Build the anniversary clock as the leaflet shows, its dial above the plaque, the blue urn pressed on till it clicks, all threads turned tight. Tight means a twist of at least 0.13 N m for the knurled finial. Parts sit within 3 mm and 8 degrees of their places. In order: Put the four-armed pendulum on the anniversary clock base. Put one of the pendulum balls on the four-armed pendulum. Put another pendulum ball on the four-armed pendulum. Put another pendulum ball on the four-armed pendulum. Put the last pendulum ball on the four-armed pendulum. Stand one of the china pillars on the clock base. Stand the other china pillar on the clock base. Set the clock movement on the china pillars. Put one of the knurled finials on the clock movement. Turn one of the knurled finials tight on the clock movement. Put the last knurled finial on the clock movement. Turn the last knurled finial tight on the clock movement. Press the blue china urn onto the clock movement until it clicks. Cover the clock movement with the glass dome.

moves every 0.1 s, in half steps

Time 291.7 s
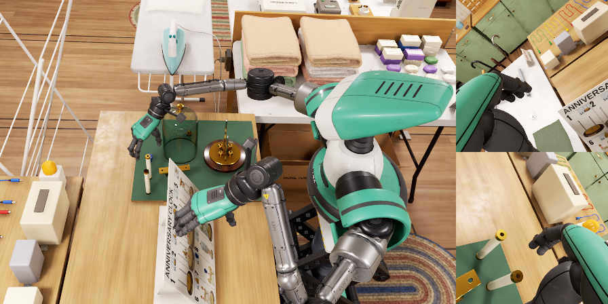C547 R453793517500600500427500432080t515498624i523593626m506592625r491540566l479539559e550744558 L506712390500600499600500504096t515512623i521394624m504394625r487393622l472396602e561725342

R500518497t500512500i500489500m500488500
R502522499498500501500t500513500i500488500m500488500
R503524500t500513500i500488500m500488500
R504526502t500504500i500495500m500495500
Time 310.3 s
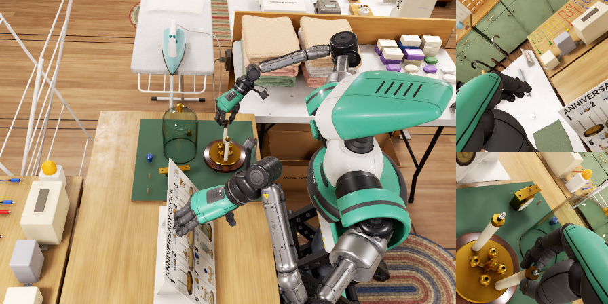C547 R523795558500600499416499446011t513534625i524559625m506560625r489543556l478542551e621718580 L506712390500600499600500504096t515512623i521394624m504394625r487393622l472396602e561725342

Rt501499500i500503500m500502500
Rt501498500i500503500m500502500
Rt501494500i500506500m500506500r500499501l500499501
R501502502t501493499m500507499r501497503l501498504
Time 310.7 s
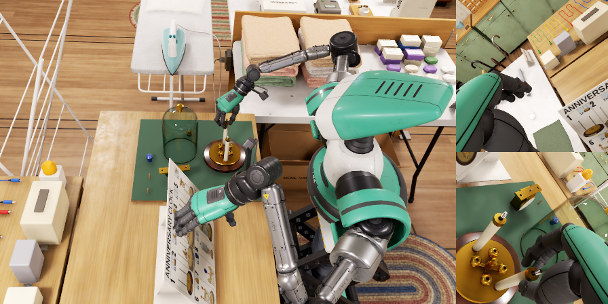C547 R524795558500600499416499446015t514532625i524562625m506562625r489543556l478542551e621718580 L506712390500600499600500504096t515512623i521394624m504394625r487393622l472396602e561725342

Rt501495499m500505500r500498506l500499503
Rm501501500r500499504l501498505
Rr500500503l500500503
Rr500500502l500500503
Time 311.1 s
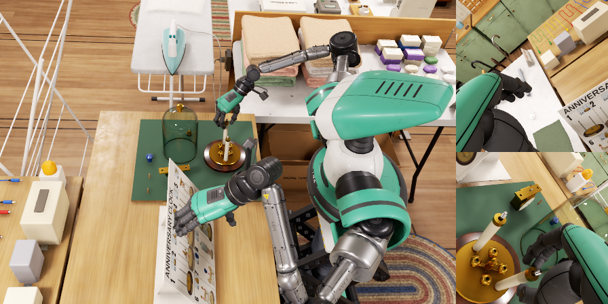C547 R523795558500600499416499446026t515526624i524566625m506567625r490540561l478540556e621718580 L506712390500600499600500504096t515512623i521394624m504394625r487393622l472396602e561725342

R501504504r500500502l500500502
Rt500501500r500500502
Rr500500502
Rr500500502l501500501
Rr500500502
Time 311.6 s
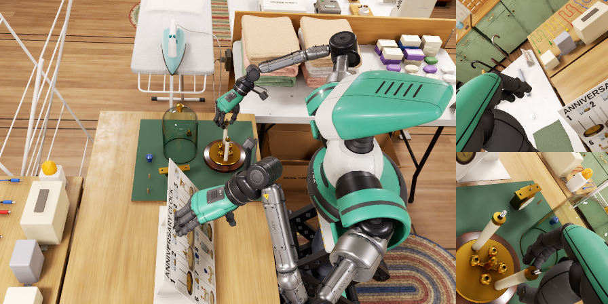C547 R523795559500600499416499446025t515527624i524566625m507567625r490540564l478540558e621718580 L506712390500600499600500504096t515512623i521394624m504394625r487393622l472396602e561725342

R503490500
R503466500l500499501
R501446502t500493500i500507500m500507500
R501438502t500487500i500512500m500512500e514502495
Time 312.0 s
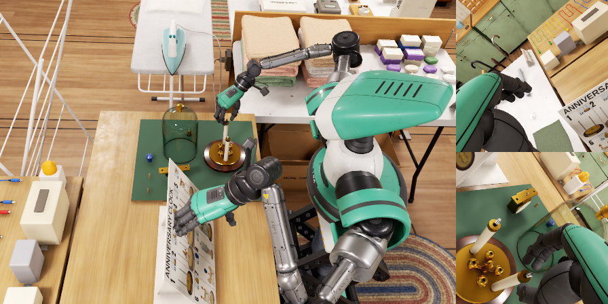C547 R524790558500600499416499446025t515527624i524567625m507567625r490540566l479539559e623717580 L506712390500600499600500504096t515512623i521394624m504394625r487393622l472396602e561725342

R499446488500494500500t500485500i500515500m500514500
R495460469499488498500
R484480446498478497500
R467498425495468496500
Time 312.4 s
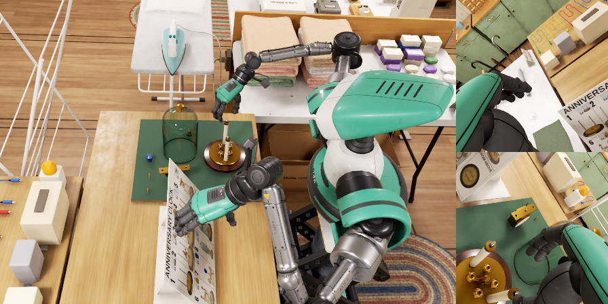C547 R523779554500600499420500440054t515512624i524582625m507581625r490540566l478539560e621718580 L506711390500600499600500504096t515512623i521394624m504394625r487393622l472396602e562725342

R454512415495458496500
R444520414495450496500
R436528420495446493500
R429532428495444493500
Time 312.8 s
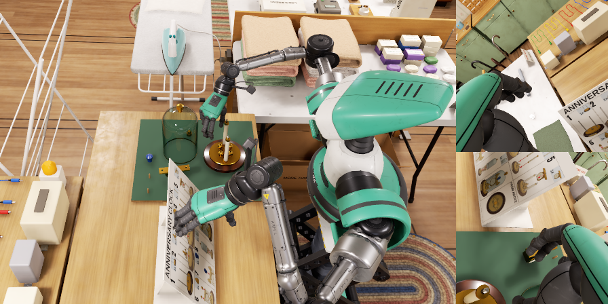C547 R510783533506600497448500414056t515511624i524582625m507582625r490540566l478539560e597726583 L506712390500600499600500504096t515512623i521394624m504394625r487393622l472396602e561725342

R423534432495442493500
R419534437497442492500
R414536444498446494500e353536427
R409536451498450494500
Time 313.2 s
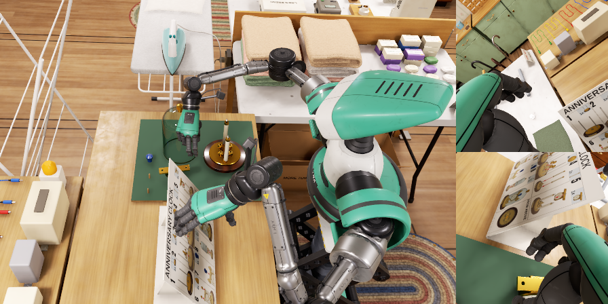C547 R493790519513599498489500401056t515511624i524582625m507582625r490540566l478539560e564735572 L506712390500600499600500504096t515512623i521394624m504394625r487393622l472396602e562725342

R413536464501456494500
R421536475502464496500
R439536487502474499500
R465536495500484500500
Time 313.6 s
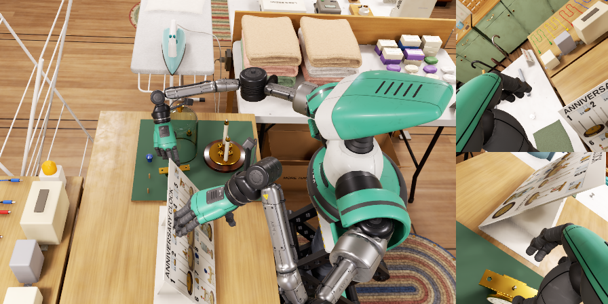C547 R476797513517598502517499401056t515511624i524582625m507582625r490540566l478539560e541740549 L506712390500600499600500504096t515512623i521394624m504394625r487393622l472396602e562724342

R485530503501492502500
R496516505
hold
hold
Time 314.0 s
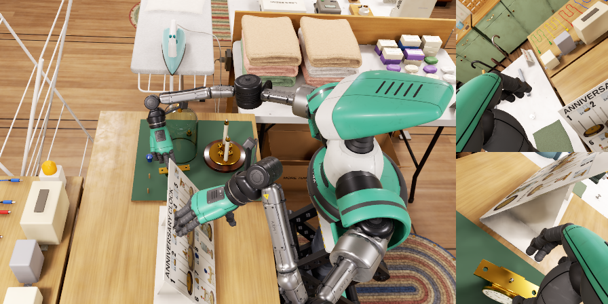C547 R474801513517599503520499402056t515511624i524582625m507582625r490540566l478539560e538741543 L506712390500600499600500504096t515512623i521394624m504394625r487393622l472396602e562724342

R501502502
R502510503
R505526507
R506540508500498500500
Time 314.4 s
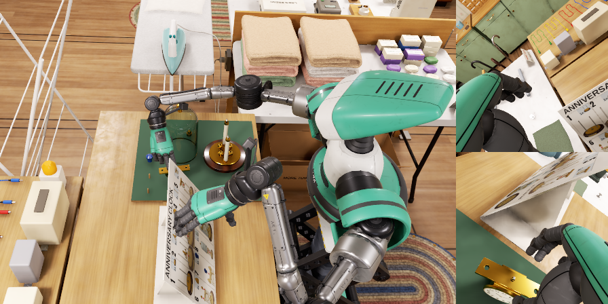C547 R474803513517599503520500402056t515511624i524582625m507582625r490540566l478539560e539742543 L506712390500600499600500504096t515512623i521394624m504394625r487393622l472396602e562724342

R507546507
R508544504
R508542504
R507536503t500506500i500495500m500495500
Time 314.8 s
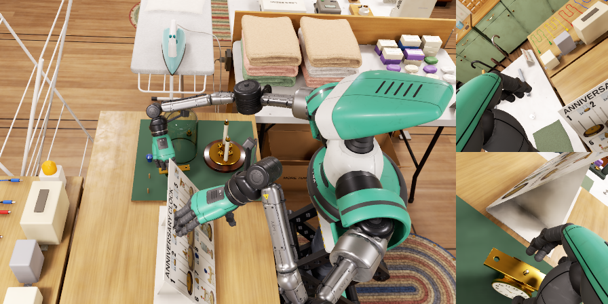C547 R475812514517599503521500402056t515511624i524582625m507582625r490540566l478539560e539746541 L506712390500600499600500504096t515512623i521394624m504394625r487393622l472396602e562725342

R507528503
R504516502i500495500m500495500
R502508503t500504500i500495500m500495500
Rt500504500i500495500m500495500
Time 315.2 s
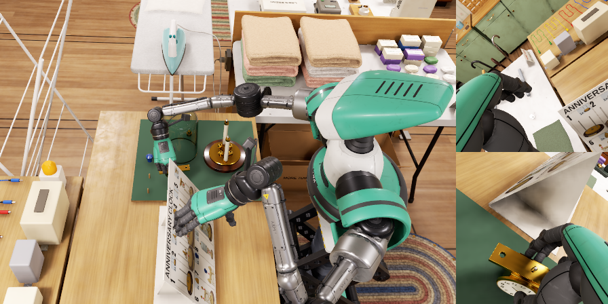C547 R476816514517599503521500402045t515517624i524577625m507576625r490540566l478539560e539748540 L506712390500600499600500504096t515512623i521394624m504394625r487393622l472396602e562724342

Rm500495500
Rt500503500i500496500m499500500
Rt500503500i500496500m500501500
Rt500503500i500496500m500502500
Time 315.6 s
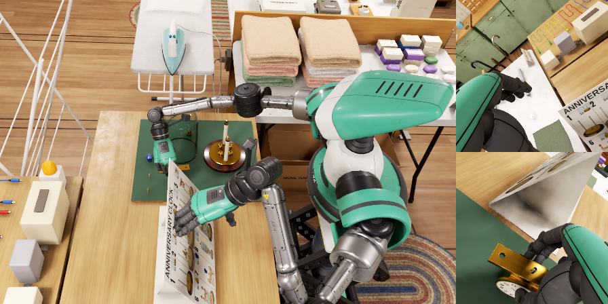C547 R476816514517599503521500402038t515521624i524572625m506574625r490540566l478539560e539748540 L506712390500600499600500504096t515512623i521394624m504394625r487393622l472396602e562724342

Rt500504500i500501500
Rt500502500i499499500m500498500
Rt501508499i499495499m500494499r500501498l501501498
Rt501514497i499491498m500492498r500500497
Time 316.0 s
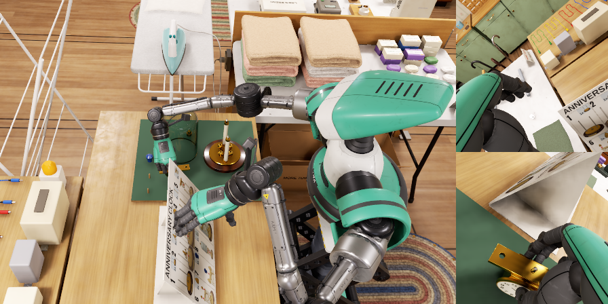C547 R476816514517599503521500402036t515522624i524573625m506574625r490540566l478539560e539748540 L506712390500600499600500504096t515512623i521394624m504394625r487393622l472396602e562724342

Rt501515497i499490498m500492498l501501497
Rt501516496i499490498m499492498r500500497
R501490502r500500497l500500498
R501468502500502500500t501516496l500500498e505480524
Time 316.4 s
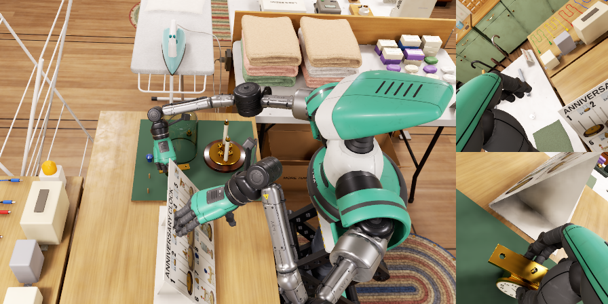C547 R476815514517599503521500402033t515523624i524571625m506571625r490540561l479540556e539748540 L506712390500600499600500504096t515512623i521394624m504394625r487393622l472396602e562725342

R506444505500510500500r500500497l500500498e515470548
R516428513500522500500e537466577
R525414522498538501500r500501497l500501498
R539410531498552501500
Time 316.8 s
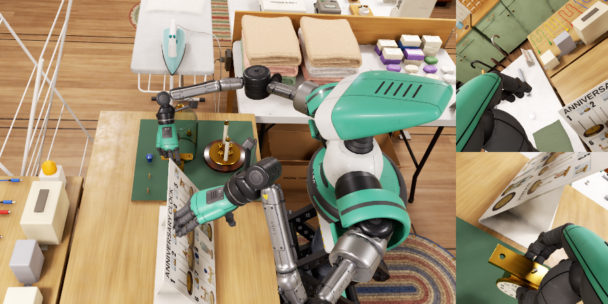C547 R480798517517599500500500400033t515523624i524571625m506571625r490541558l478541553e547741556 L506712390500600499600500504096t515512623i521394624m504394625r487393622l472396602e561725342

R548412537497562500500
R555420540497568500500r500501498l500501498
R558428540499570498500
R560434541499568498500
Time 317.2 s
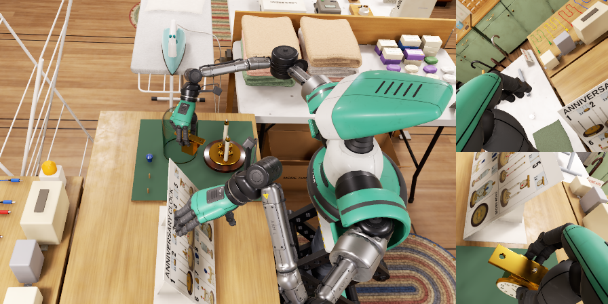C547 R491782526515599492451500413033t515523624i524571625m506571625r490541556l478542551e570733576 L506712390500600499600500504096t515512623i521394624m504394625r487393622l472396602e561725342

R564442543497568500500t502516496r499501499
R567448546497570500500
R573456551499570498500
R578464555499568498500e634470506
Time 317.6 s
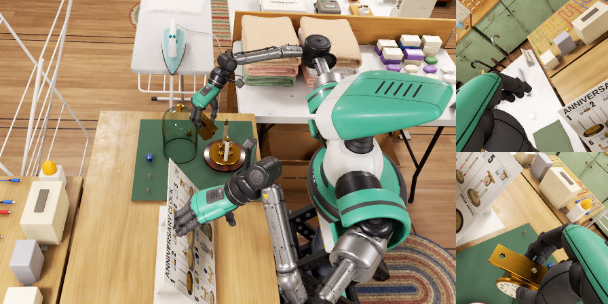C547 R506771535508599485414499449033t515523624i524571625m506571625r490542556l478542551e598725583 L506712390500600499600500504096t515512623i521394624m504394625r487393622l472396602e561725342

R582478557499566498500e633474491
R583496559499560498500e627476479
R573518551499550498500
R553540536500536500500
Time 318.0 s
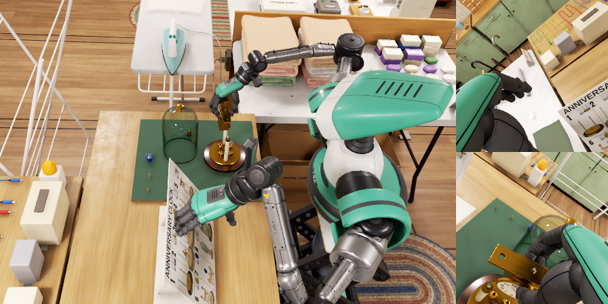C547 R521772546501598482401499488033t515523624i524571625m506571625r490542556l478542551e625719579 L506711390500600499600500504096t515512623i521394624m504394625r487393622l472396602e561725342

R531560522502522499500
R513566511500510497500
R503564505
R502558503500500500500
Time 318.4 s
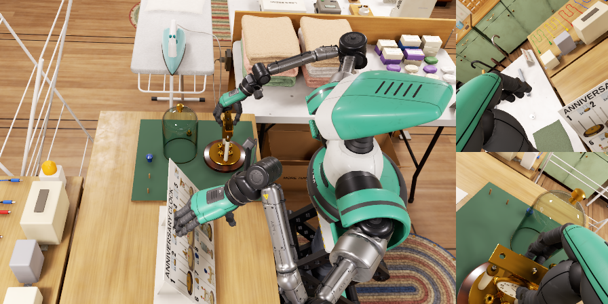C547 R524785548501598482400500495033t515523624i524571625m506571625r490542556l478542551e628717578 L506712390500600499600500504096t515512623i521394624m504394625r487393622l472396602e561725342

R503542500
R503520500
hold
hold
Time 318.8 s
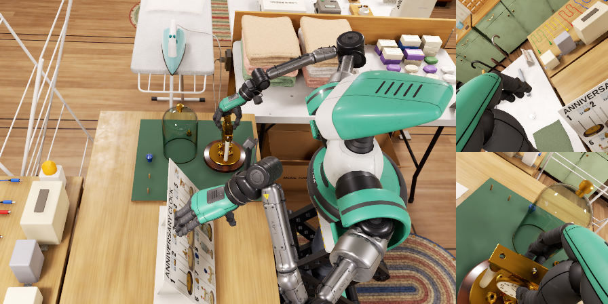C547 R524789548501598482400500495033t515523624i524571625m506571625r490542556l478542551e626717579 L506712390500600499600500504096t515512623i521394624m504394625r487393622l472396602e561725342

R500504503501502502500
R500508503502502503500
R501512502
R501512502
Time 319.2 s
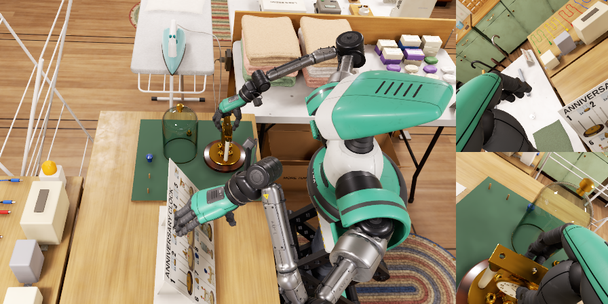C547 R523790548499599483400499496033t515523624i524571625m506571625r490542556l478542551e626717579 L506712390500600499600500504096t515512623i521394624m504394625r487393622l472396602e561725342

R501510502
R502510503
R502510503e500508500
R501508502
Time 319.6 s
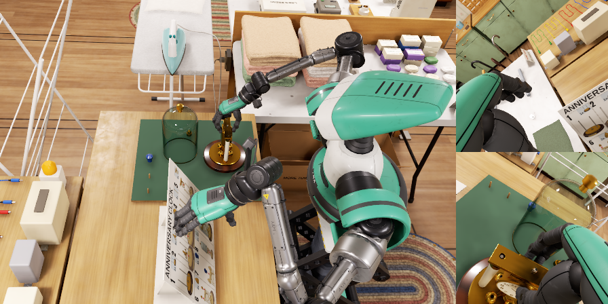C547 R523793548499599483400499496033t515523624i524571625m506571625r490542556l478542551e625717579 L506712390500600499600500504096t515512623i521394624m504394625r487393622l472396602e561725342

hold
hold
hold
R501506502
R501514502t500513498i499493499m500495499r500501500
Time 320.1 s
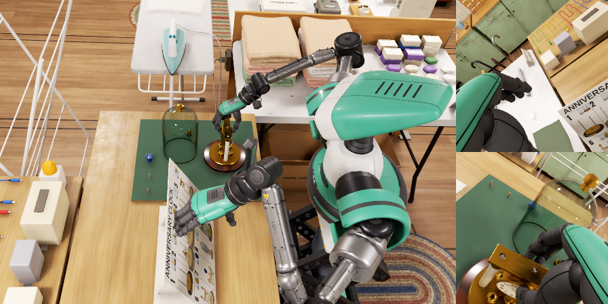C547 R523793548499599484400498496033t515523624i524571625m506571625r490542556l478542551e625718579 L506712390500600499600500504096t515512623i521394624m504394625r487393622l472396602e561725342

R501516502t500504500i500498500m500498500
R503514500t500499500i500501500m500501500r500499500
R504514502t500499500i500502500m500502500r500499500
R502510503t500499500i500502500m500502500
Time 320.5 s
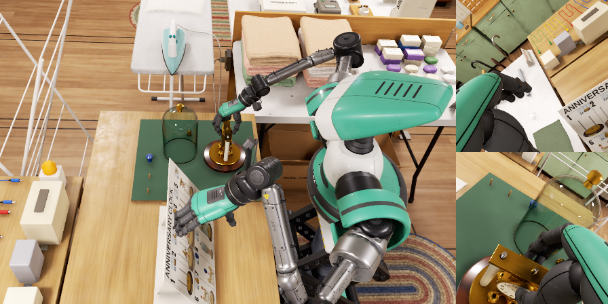C547 R523795548499599483400498496037t515520624i524572625m506573625r490542556l478542551e624718579 L506712390500600499600500504096t515512623i521394624m504394625r487393622l472396602e561725342

Rt500498500i500503500m500503500
Rt500495500i500505500m500505500r500500501l500499501
Ri500505500m500505500r500498503l500500503
Rr500499506l500499504
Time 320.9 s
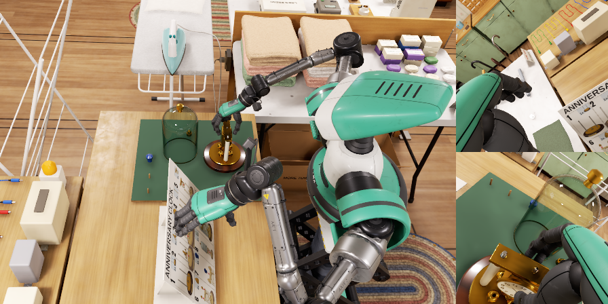C547 R523795548499599483400498496045t515517624i524577625m506577625r490541557l478541552e624718579 L506712390500600499600500504096t515512623i521394624m504394625r487393622l472396602e561725342

R501498502r500499504
R503480500l501498505
R505458504t500504500i500497500m500497500r500500505l501498505
R508444504t500506500i500495500m500495500
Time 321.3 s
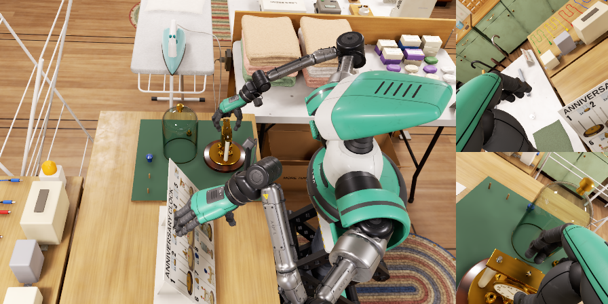C547 R524789548499599484400499496045t515517624i524577625m506577625r490540564l478539559e626717579 L506712390500600499600500504096t515512623i521394624m504394625r487393622l472396602e561725342

R512442504500496500500i500495500m500495500
R527458503502486499500t500501500i500499500m500499500e534500486
R543480499502474499500t500505499i500497499m500497499l500500499e542504483
R559506490503458500500t500501500i500498500m500498500l501500500e542508480
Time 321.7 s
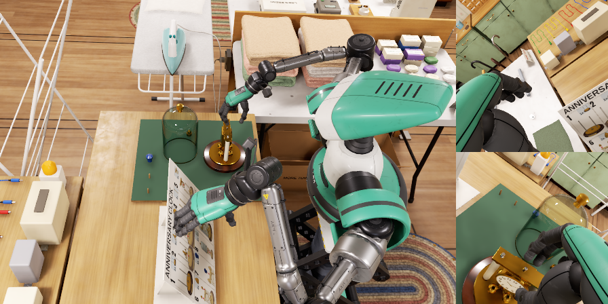C547 R531781548501599485402499482036t515522624i524572625m506573625r490540566l478539559e634716575 L506712390500600499600500504096t515512623i521394624m504394625r487393622l472396602e561725342

R568528481506446501500t500505499i500497499m500497499l501500499e539512482
R564544472507438503500t501510498i499495499m500495499r500500497l501501498e522518489
R555550464507432503500t500499500i500500501m501500500r500500501l500501500e504520499
R546552460505432504500i500501501m500501501r500500501l500500501
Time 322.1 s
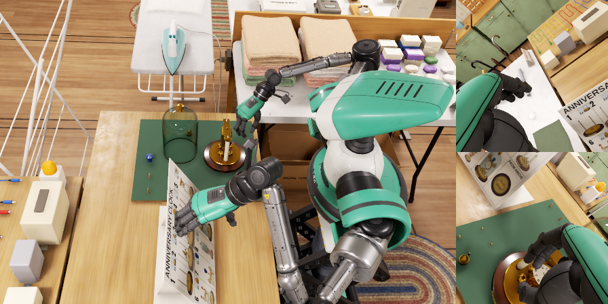C547 R544790541505600492421499439028t515527623i523570625m506570625r490540565l479540559e639720573 L506712390500600499600500504096t515512623i521394624m504394625r487393622l472396602e561725342

R536552457505432504500m500502501
R529554455505432504500i500501500
R524556451503432505500
R520556445503432505500
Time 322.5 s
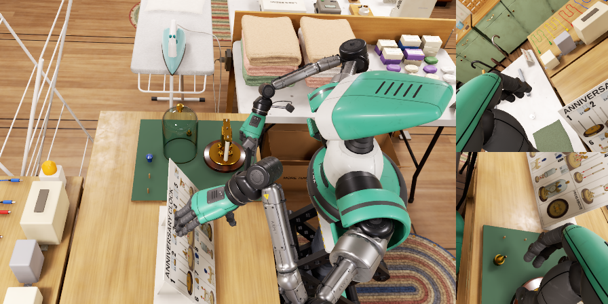C547 R549800532504600497455499411034t515522624i523571625m506571625r490540566l479539560e631723577 L506712390500600499600500504096t515512623i521394624m504394625r487393622l472396602e561725342

R513556439502434506500
R503554439502442506500
R497550443501452504500
R497544461501468504500
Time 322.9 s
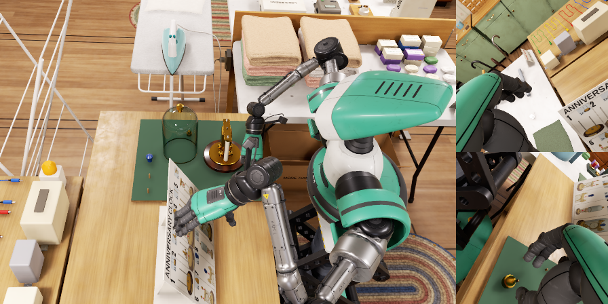C547 R550812518501600500500500400034t515522624i523571625m506571625r490540566l479539560e611726583 L506712390500600499600500504096t515512623i521394624m504394625r487393622l472396602e561725342

R499536481500484503500
R501520494498494501500
R500506500498498501500
hold
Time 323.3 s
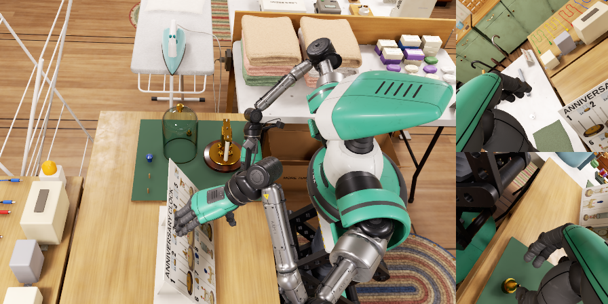C547 R550816516500600499505499400034t515522624i523571625m506571625r490540566l479539560e605728583 L506712390500600499600500504096t515512623i521394624m504394625r487393622l472396602e561725342

hold
R501522509
R500540514
R502548513
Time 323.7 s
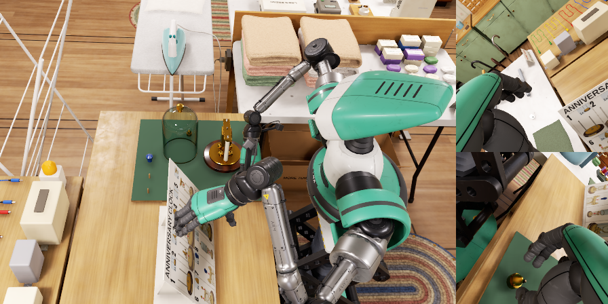C547 R550821518500600499505499400034t515522624i523571625m506571625r490540566l479539560e603728583 L506712390500600499600500504096t515512623i521394624m504394625r487393622l472396602e561725342

R503546508t500502500i500497500m500497500
R502538503t500505500i500495500m500495500
R501526502i500495500m500495500
R501514502501500502500t500504500i500495500m500495500
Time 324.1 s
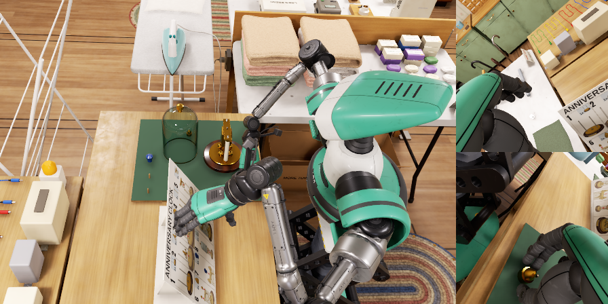C547 R550828518500600499505499400025t515526624i523567626m506566625r490540566l479539560e599730583 L506712390500600499600500504096t515512623i521394624m504394625r487393622l472396602e561725342

Rt500503500i500495500m500495500
Rt500503500i500495500m500495500
Rt500503500i500494500m500495500
Rt500504500i500494500m500495500
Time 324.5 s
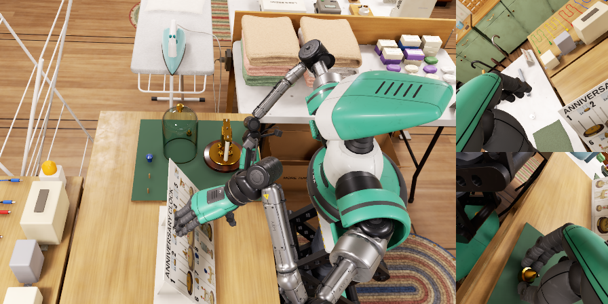C547 R550828518499600500505500400018t515529624i524561626m506562626r490540566l479539560e598730583 L506712390500600499600500504096t515512623i521394624m504394625r487393622l472396602e561725342

Rt500499500i500494500m500495500
Rt500502499i500498499m500499499
Rt501508498i499497498m500497498r500500498l500500499
Rt501516496i499496498m500496497r500500497l501500497
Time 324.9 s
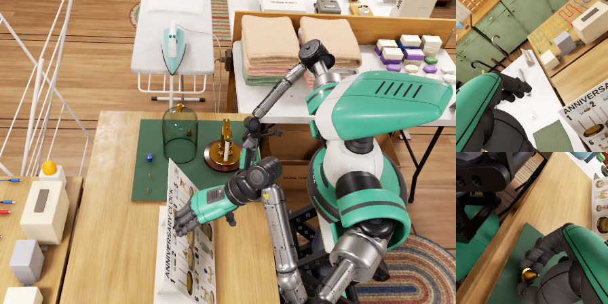C547 R550828518499600500505500400015t515529624i524559625m506559625r490540565l479539559e598730583 L506712390500600499600500504096t515512623i521394624m504394625r487393622l472396602e561725342

Rt501516496i499494498m500494497
Rr500500497
Ri499492497m500493497r500500497l501500497
R501498502
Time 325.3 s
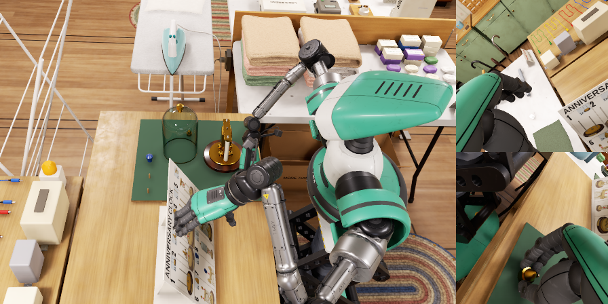C547 R550828518500600500505500400013t515531624i524558625m507560625r490540562l479539556e598730583 L506712390500600499600500504096t515512623i521394624m504394625r487393622l472396602e561725342

R501480502r500500497
R500458503i498493498r500500497l500500498
R493436507500506500500
R485422510500512500500e549490500
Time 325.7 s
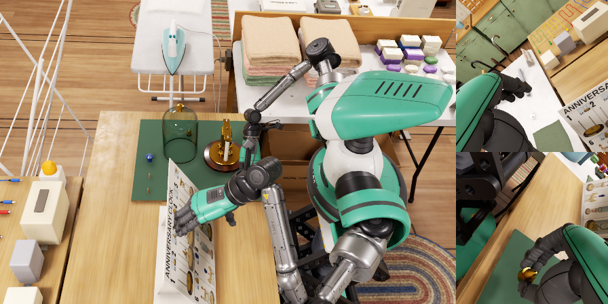C547 R549817519499600500502500400013t515531624i524558625m507560625r490540559l479539553e604728583 L506712390500600499600500504096t515512623i521394624m504394625r487393622l472396602e561725342

R476416517499520498500t502514496r500501498l500501498e552494497
R464414525499524498500
R458414530500528500500
R453418531500530500500
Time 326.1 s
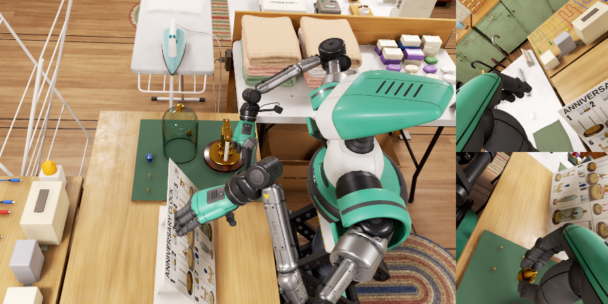C547 R540798524500600500483500401013t515531624i524558625m507560625r490540557l479540552e614726582 L506712390500600499600500504096t515512623i521394624m504394625r487393622l472396602e562724342

R450420533500532500500r499501499l500501499
R447424535499532498500
R445434536498528501500
R447446535498522501500r500502499l500501500
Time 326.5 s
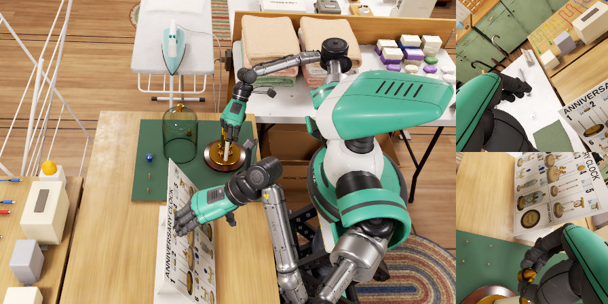C547 R529782531500600499462499407013t515531624i524558625m507560625r490541556l478541551e614726582 L506712390500600499600500504096t515512623i521394624m504394625r487393622l472396602e562725342

R454472532500516500500
R464498525500510500500
R480522517500506500500
R493534507
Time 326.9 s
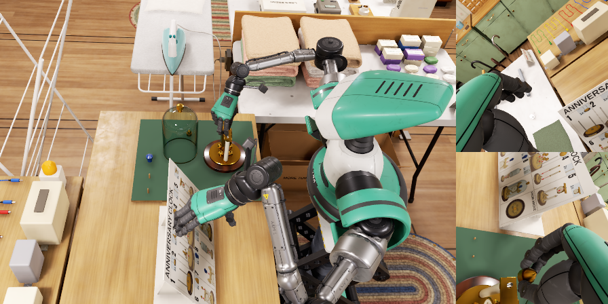C547 R522782535500600499456499410013t515531624i524558625m507560625r490543556l478542551e610726583 L506712390500600499600500504096t515512623i521394624m504394625r487393622l472396602e562725342

R500524503501502502500
R502510503
hold
hold
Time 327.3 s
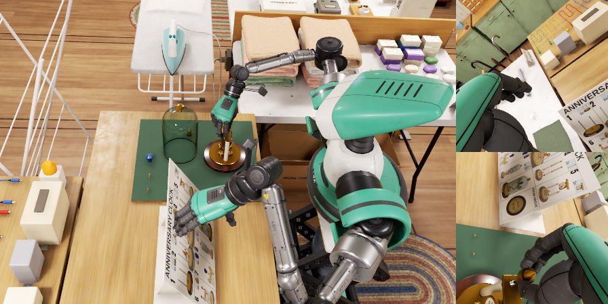C547 R522784535500600500455500411013t515531624i524558625m507560625r490543556l478542551e609726583 L506712390500600499600500504096t515512623i521394624m504394625r487393622l472396602e562725342

R508504504
R513504508e514508500
R517506510
R516506508
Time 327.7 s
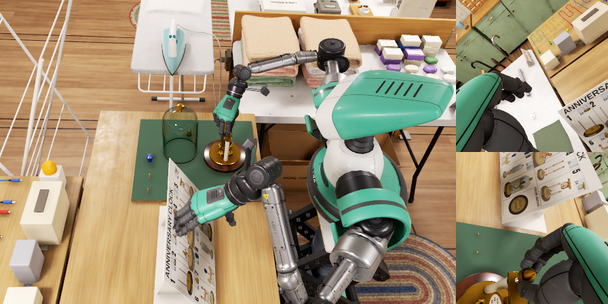C547 R524785537499600500455500411013t515531624i524558625m507560625r490543556l478542551e612727583 L506712390500600499600500504096t515512623i521394624m504394625r487393622l472396602e562724342

R511508505
R502508503
R498508501
R498508501
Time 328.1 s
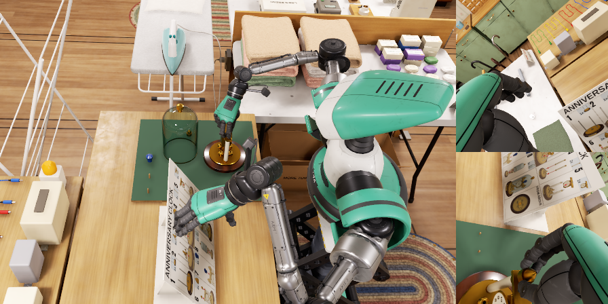C547 R524786537500600500455500411013t515531624i524558625m507560625r490543556l478542551e613727583 L506712390500600499600500504096t515512623i521394624m504394625r487393622l472396602e562724342

R501508502
R502508503
hold
R501504502
hold
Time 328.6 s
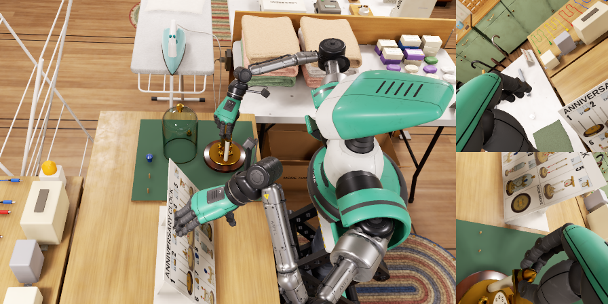C547 R524787537500600500455500411013t515531624i524558626m507560625r490543556l478542551e612727583 L506712390500600499600500504096t515512623i521394624m504394625r487393622l472396602e562724342

hold
R502504503t502515495i498492497
R504508502t502516495m499492497
Ri498491497
